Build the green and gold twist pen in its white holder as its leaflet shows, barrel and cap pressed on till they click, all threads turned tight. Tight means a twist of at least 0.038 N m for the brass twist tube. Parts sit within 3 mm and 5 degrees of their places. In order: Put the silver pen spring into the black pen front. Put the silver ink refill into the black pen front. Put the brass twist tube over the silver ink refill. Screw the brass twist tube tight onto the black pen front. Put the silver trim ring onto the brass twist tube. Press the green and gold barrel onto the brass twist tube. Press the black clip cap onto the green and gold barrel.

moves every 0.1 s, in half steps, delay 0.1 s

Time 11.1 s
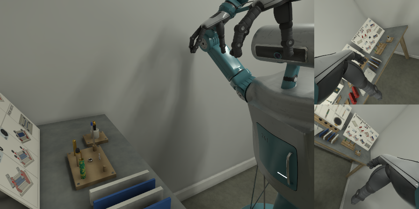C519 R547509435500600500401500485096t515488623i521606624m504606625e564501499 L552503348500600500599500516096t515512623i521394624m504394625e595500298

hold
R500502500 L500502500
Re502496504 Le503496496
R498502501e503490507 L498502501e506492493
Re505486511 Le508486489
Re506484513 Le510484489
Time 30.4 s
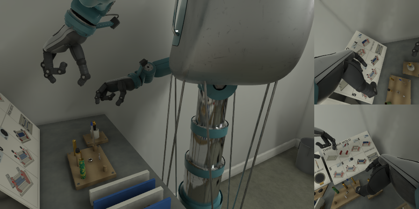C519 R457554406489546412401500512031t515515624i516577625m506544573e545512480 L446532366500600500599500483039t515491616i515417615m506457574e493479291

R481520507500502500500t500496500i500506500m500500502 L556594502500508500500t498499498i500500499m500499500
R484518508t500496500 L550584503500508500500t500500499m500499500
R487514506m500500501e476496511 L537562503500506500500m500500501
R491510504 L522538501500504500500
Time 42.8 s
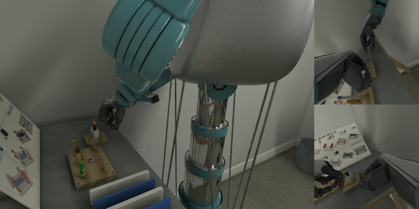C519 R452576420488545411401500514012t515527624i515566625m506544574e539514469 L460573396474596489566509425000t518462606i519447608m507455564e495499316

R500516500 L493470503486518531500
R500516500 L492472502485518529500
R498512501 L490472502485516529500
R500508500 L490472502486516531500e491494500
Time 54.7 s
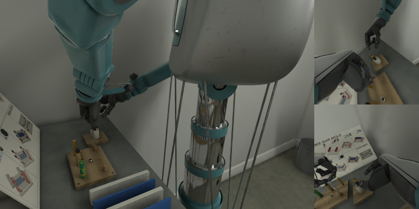C519 R447567411487545412401500514012t515527624i515566625m506544574e537514472 L451564378495600506558508419000t518463606i519447608m507456566e487479297

L503482501
L500466500e490476489
L500450504
L505438520
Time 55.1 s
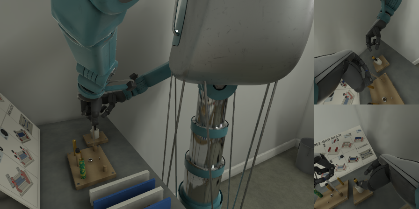C519 R447567411487545412401500514012t515527624i515566625m506544574e537514472 L451559378492600505558509419000t518464606i519447608m507456565e486476295

L511436539
L516452559
L520472570
L517488560
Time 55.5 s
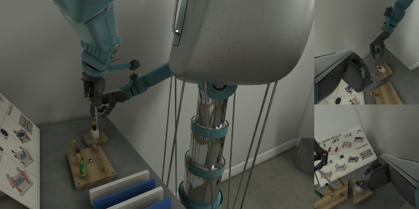C519 R447567411487545412401500514012t515527624i515566625m506544574e537514472 L454548387493600505558508419000t518464606i519447608m507456565e482476299

L511496543
L506500522
hold
hold
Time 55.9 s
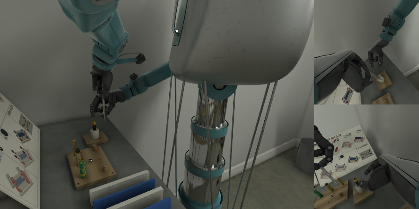C519 R447567411487545412401500514012t515527624i515566625m506544574e537514472 L456547395493600505558508419000t518464606i519447608m507456565e481478304

L500500500
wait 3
L489502505
L477502508e486492513
L463502515e481490520
L457502518502500499500e480490523
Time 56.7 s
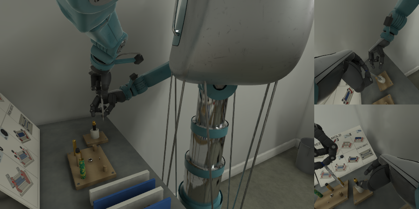C519 R447567411487545412401500514012t515527624i515566625m506544574e537513472 L453547396493600505558508419000t518464606i519447608m507456565e478477306

L460500514e482492519
L469502510e487494515
L483506506e493500510
L495510503e499504507
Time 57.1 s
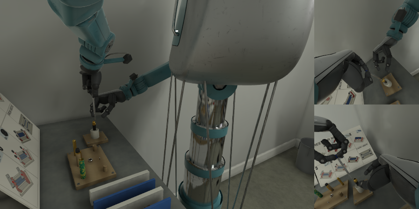C519 R447567411487545412401500514012t515527624i515566625m506544574e537514472 L445548399493600506558509419000t518464606i519447608m507456565e475476310

L500516500e504508503
L500520500e504510505
L500526500e507514506
L500528500e508516507
